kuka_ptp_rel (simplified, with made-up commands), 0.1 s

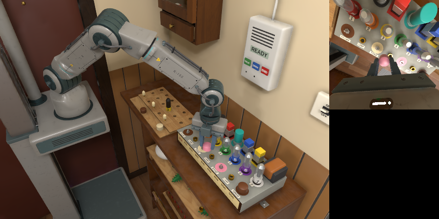R joints 62 48 20 83 -19 52 -74, 445 -451 122, 0 1 -100, 60 -80 -1, 30. Torso joints 581. Base. Camera 39 -954 776, 34 72 -61, 88 -46 -5

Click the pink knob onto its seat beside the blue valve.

PTP_REL {A1 0.13, A2 2.66, A3 -0.17, A4 -5.16, A5 0.00, A6 2.35, A7 -1.65}
GRIP(0.0)
